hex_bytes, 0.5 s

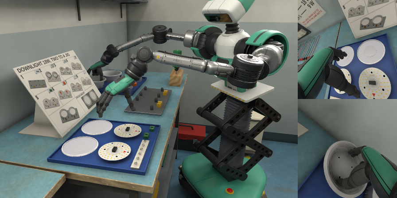R -330 400 1338, -6 100 2, -98 -7 18, 83, tips 18 12 126, 22 111 122, 4 110 125, -10 40 66, -21 39 59. L -114 328 737, 0 100 0, 97 -1 26, 96, tips 15 12 123, 21 -106 124, 4 -106 125, -13 -107 122, -28 -104 102. Base. Camera 1229, 0 36 93, 100 0 0

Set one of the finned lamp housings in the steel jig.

7FE8027BA800800800000800800800800800800800800800800800800800800800800800800800800800000800800800800800800800800800800800800800800800800800800
